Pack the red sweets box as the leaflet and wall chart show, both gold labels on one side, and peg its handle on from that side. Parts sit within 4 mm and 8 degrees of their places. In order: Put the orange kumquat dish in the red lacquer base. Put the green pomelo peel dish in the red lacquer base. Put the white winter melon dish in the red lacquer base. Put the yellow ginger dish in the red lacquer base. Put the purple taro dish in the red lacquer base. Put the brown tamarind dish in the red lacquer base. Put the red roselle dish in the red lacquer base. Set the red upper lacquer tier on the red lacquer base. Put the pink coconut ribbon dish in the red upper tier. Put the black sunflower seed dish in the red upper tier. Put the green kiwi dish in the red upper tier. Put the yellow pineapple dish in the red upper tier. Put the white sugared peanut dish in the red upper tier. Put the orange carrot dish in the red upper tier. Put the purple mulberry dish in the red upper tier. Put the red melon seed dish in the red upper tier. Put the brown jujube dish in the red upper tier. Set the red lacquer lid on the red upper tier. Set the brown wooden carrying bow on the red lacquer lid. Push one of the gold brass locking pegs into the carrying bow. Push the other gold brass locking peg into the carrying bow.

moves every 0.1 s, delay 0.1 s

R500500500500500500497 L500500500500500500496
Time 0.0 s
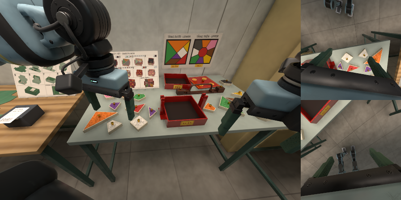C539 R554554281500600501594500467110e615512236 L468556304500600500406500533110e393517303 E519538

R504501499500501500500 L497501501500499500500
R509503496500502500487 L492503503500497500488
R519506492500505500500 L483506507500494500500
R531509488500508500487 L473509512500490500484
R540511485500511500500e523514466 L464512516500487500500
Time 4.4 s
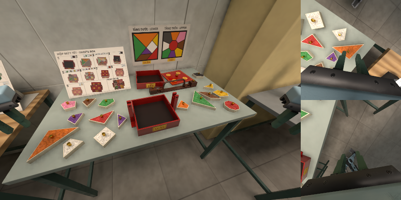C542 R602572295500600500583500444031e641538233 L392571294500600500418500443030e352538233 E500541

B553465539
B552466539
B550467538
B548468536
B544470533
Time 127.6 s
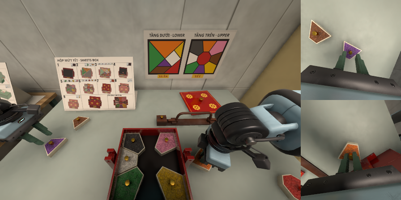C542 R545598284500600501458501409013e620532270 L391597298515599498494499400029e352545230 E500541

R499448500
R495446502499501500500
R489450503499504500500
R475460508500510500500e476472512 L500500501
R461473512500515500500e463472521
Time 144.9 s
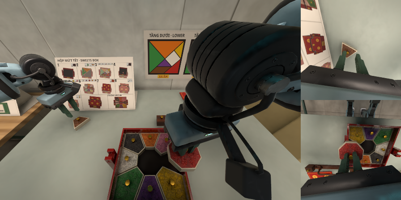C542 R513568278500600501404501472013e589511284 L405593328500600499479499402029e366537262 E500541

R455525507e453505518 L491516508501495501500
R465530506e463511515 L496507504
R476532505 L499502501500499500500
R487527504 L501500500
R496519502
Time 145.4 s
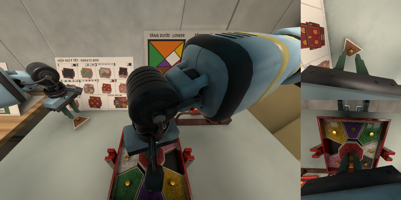C542 R496583280501600500404501473013e571516291 L402598330499600499484499401029e366539263 E500541

R500509501
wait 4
R500500500
hold
hold
R500501500
R500503500
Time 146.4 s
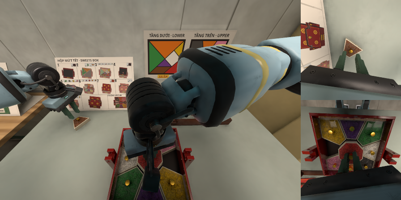C542 R496585280500600500404501473013e571517292 L402598330499600499483499401029e366539263 E500541

R500504500500501500500
R500505500
R500505500
R500506500
R500505500
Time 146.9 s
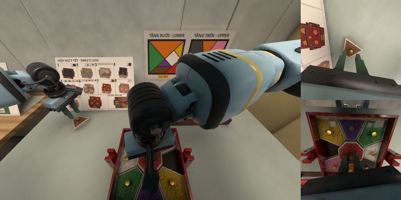C542 R496588280501600500403501474013e570518292 L402598330499600499483499401029e366539263 E500541

R500505500
R500505500
R500505500
R500505499
R501505499
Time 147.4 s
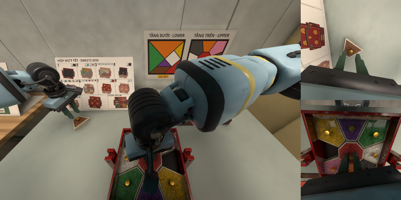C542 R496591280500600500403501474013e570520293 L402598330499600499483499401029e366539263 E500541

R501505500
R500505501
hold
R500501500
hold
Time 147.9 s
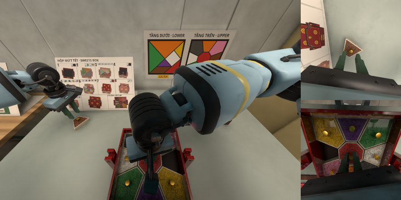C542 R496593280500600500403501474013e570521293 L402598330499600499483499401029e366539263 E500541

hold
hold
hold
R500500500500500500510
hold
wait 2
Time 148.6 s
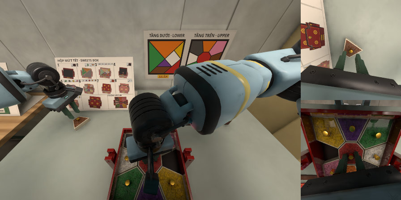C542 R496593280500600500403501474023e570521293 L402598330499600499483499401029e366539263 E500541

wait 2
L500504500
L500510500500500500497
L500517500
L500521500
L500519500
L500513500
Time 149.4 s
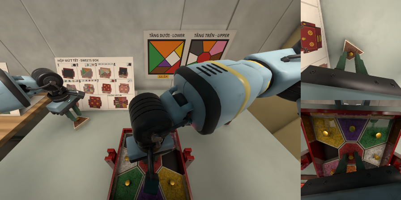C542 R496593280500600500403501474023e570521293 L402605330499600499483499401026e367542264 E500541

L500506500
L500502500
hold
L500500500500500500475
hold
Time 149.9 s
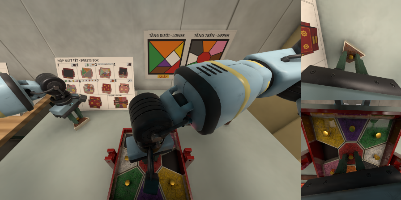C542 R496593280500600500403501474023e570521293 L402608330499600499483499401019e367543264 E500541

hold
hold
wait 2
R500493500 L500494500
R501485501 L501485499e499491498
R509477510501500501500 L507474496501498500500
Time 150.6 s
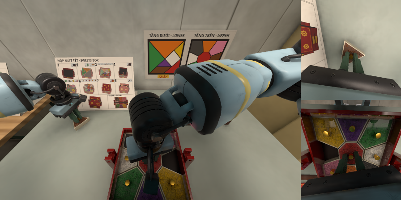C542 R496591280500600500403500474023e571520293 L402606330499600499483499401013e366541263 E500541

R518473520502501501503 L516465493500496500500
R528477531502502501500 L525461489500495500500
R534486538501502500500e536498489 L532462486499494500500
R537494542502502500500 L537465483499493500500
R537497542502502500505 L540470482500493500500
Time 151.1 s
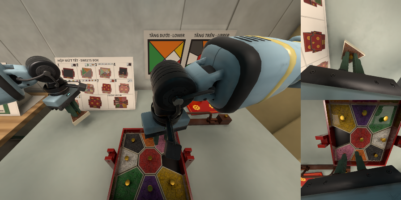C542 R509580295499600503403500476026e588517288 L414587324499600500492500400013e368533265 E500541

R538499542502502500500 L543477481500493500500e513483511
R537500542502502500500 L546483479499493500500
R538501543502502500500 L549490478499493500500
R538500543502502500505e519505491 L549496478500493499500
R538500543503502500500 L549499478500493499500
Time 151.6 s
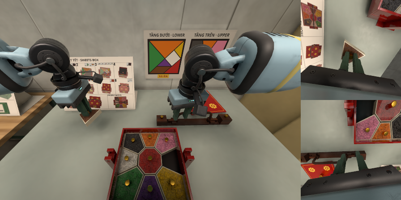C542 R530580317499600506402500480036e602522283 L438577314499600500505500400013e377526272 E500541

R537499542 L549499477500494500500
R537501541502501500500 L549500478499494500500e529489520
R537500542503502501505 L549500479500493499500e532488519
R536501542503502501500 L549500478500493499500e535490519
R537502542503502500500 L549499477500494500500e538489518
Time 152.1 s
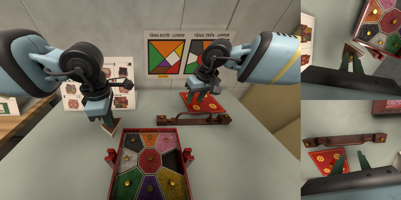C542 R550580340498599510402500483041e606526281 L465577302499600501518501402013e394521283 E500541

R536507542502502500500 L548500478500494500500e542488516
R536512541502502500503 L548500478500493499500
R534520539503502500500 L549500478500493499500
R531527537503502500500 L549500478500494500500
R527531532503502500500 L549501478500494500500
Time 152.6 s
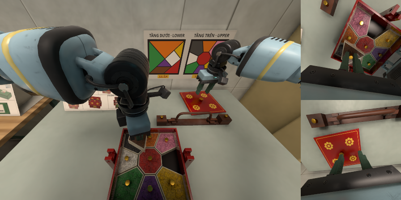C542 R570587362498599513401500486044e602534285 L492577291500600501530501405013e419516291 E500541

R522532527503502500500 L547503479500494499500
R515526519 L540510482500494499500e541497501
R507517512 L530516486500495499500
R501507506 L515517492
R499502502 L505515498
